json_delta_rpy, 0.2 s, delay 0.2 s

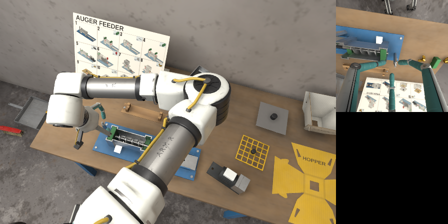R 439 -128 129, 31 -10 -95, 64 76 13, 43, tips 0 -28 200, 24 14 200, -24 14 200. Base. Camera 72 -327 933, 46 -6 -89, -5 -100 4

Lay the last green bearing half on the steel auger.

{"arm": {"position": {"x": 11.5, "y": 21.1, "z": -6.7}, "rotation": {"roll": 5.0, "pitch": 1.7, "yaw": -15.9}}}
